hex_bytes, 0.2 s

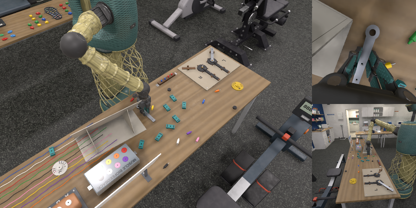R -73 1213 874, 0 100 0, 73 0 68, 23. Base. Camera 1232, 0 79 61, 100 0 0

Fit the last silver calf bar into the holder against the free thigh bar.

7F380275A800800800FFF800800800
